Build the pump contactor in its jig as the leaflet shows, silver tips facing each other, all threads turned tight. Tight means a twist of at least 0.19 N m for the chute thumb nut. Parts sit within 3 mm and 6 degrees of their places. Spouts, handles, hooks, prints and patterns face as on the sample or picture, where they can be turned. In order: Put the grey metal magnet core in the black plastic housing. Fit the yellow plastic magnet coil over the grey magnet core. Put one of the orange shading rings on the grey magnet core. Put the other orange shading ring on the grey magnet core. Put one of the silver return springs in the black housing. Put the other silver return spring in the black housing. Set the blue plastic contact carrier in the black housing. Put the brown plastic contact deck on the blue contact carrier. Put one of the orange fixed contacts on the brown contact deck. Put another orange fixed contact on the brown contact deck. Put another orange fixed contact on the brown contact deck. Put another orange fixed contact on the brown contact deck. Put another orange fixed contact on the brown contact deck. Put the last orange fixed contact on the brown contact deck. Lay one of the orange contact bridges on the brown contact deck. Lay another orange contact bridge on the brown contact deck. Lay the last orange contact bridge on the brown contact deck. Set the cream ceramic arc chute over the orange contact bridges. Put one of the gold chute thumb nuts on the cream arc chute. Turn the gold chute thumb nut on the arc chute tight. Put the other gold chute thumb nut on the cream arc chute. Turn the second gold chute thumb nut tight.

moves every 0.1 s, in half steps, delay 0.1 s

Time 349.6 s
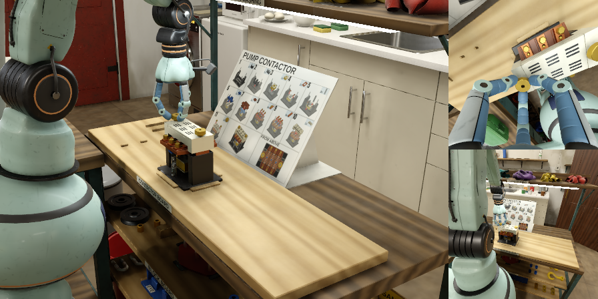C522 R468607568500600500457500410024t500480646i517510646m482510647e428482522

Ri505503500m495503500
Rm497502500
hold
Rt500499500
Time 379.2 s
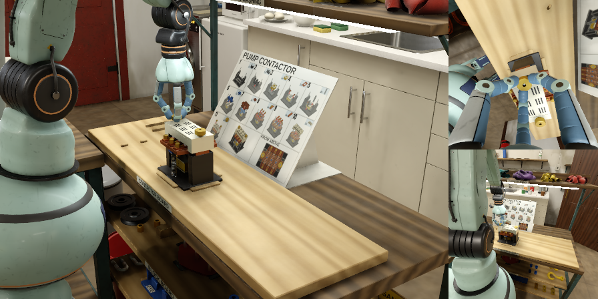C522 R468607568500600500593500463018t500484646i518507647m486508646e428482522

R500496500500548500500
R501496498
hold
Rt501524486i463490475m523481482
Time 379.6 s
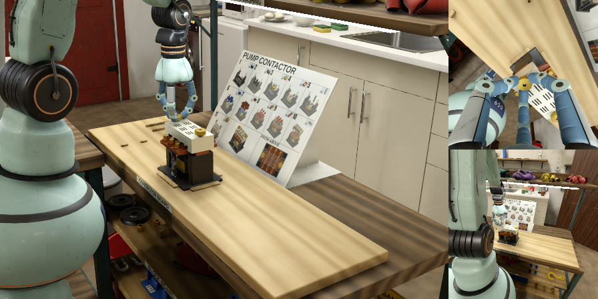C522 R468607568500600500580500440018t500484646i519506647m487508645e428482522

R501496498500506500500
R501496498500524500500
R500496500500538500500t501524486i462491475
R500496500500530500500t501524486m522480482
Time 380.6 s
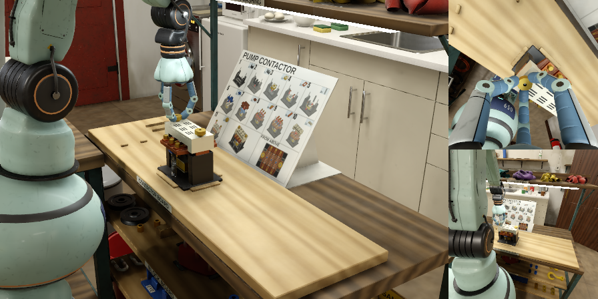C522 R468607568500600500567500426019t500484646i520506647m488509645e428482522

Rt500497500i502502500m497502500
Rt500496499i503504500m495502500
R502498501500502500500t500493499i503506499m491504500
R500500500t500492500i501506500m493503501
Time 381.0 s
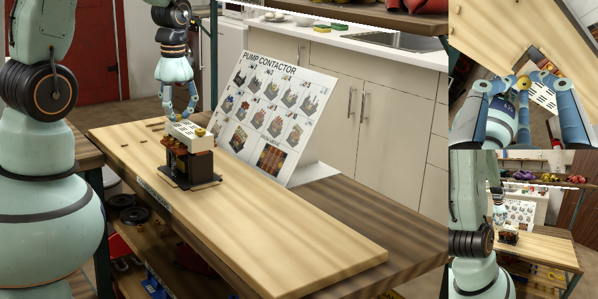C522 R468607568500600500566500425027t500479646i523508647m484511646e428482522

Rt500496501i499504500
hold
Rt500501500m499500500
Rm499500500
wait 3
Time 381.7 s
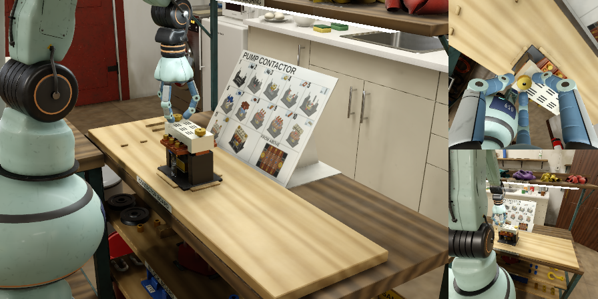C522 R468607568500600500566500425036t500474647i523513647m478513646e428482522

hold
R500502500
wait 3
R500490500t500488500i510506500m489506500
R500480500t500483500i514509500m485508500
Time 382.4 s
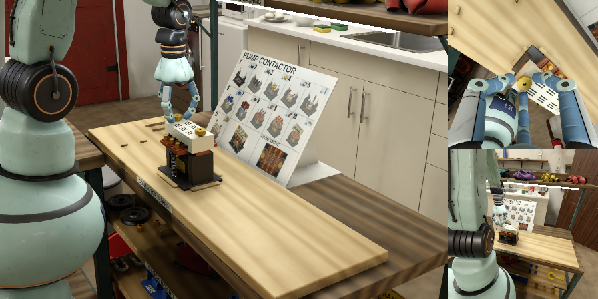C522 R468607568500600500566500425036t500474647i523513647m478513646e428482522

R497464498t500485500
R492452495
R475450484m497502500
R458456473
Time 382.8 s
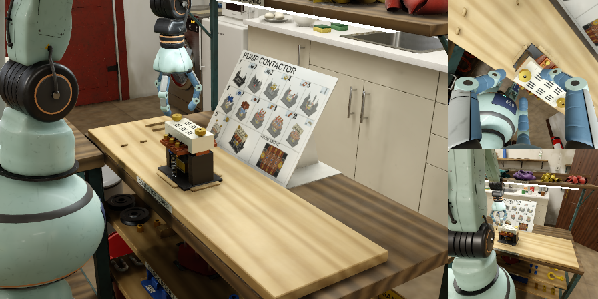C522 R467600567500600500566500425068t500458647i536521647m464521647e423481518

R451462469
R456468472
R470478480
R480488490
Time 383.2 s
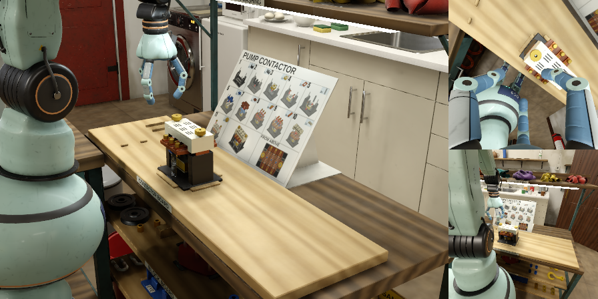C522 R458591561500600500566500425070t500457647i537522647m463521647e413479506

R491494496
hold
hold
hold
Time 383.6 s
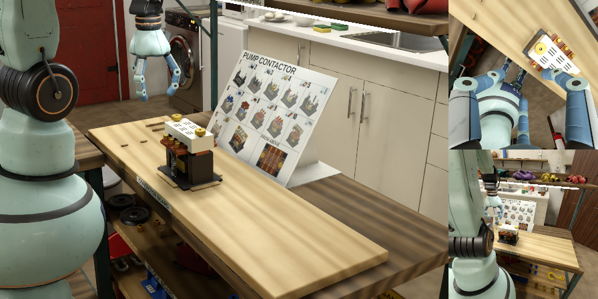C522 R455589559500600500566500425070t500457647i537522647m463521647e410478503

hold
hold
hold
hold
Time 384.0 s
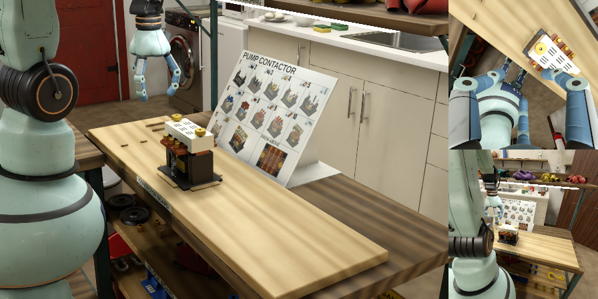C522 R455589559500600500566500425070t500457647i537522647m463521647e411478503

hold
hold
hold
hold
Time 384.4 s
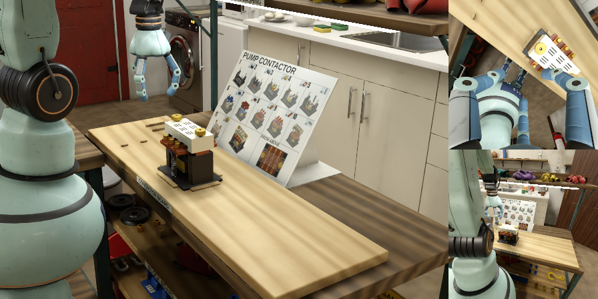C522 R455589559500600500566500425070t500457647i537522647m463521647e411478503

done
